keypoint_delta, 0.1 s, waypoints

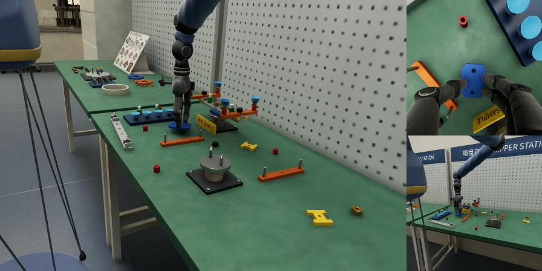R -64 394 1111, 1 100 1, 15 -1 99, 32, tips 0 -27 177, 15 27 178, -15 27 178. Base. Camera 446, 2 38 92, 100 -6 0

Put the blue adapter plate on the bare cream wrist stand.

R518461445498501515504501484t500517494i500487496m500487496 B500500500
